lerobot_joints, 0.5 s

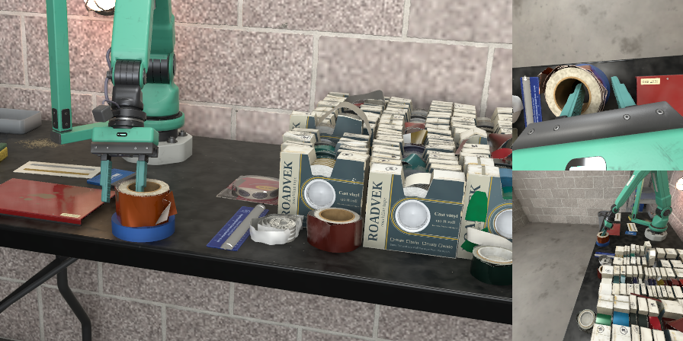R joints 44 22 123 10 7, 335 -327 63, 31 -30 -90, -77 -64 -5, 50. Camera 1363 -1030 512, -67 68 -31, 70 71 3
{"j1.pos": 44.3, "j2.pos": 22.3, "j3.pos": 122.6, "j4.pos": 9.8, "j5.pos": 6.7, "grip.pos": 45}

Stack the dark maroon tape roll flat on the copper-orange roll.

{"j1.pos": 43.7, "j2.pos": 15.2, "j3.pos": 122.1, "j4.pos": 17.8, "j5.pos": 6.2, "grip.pos": 41}
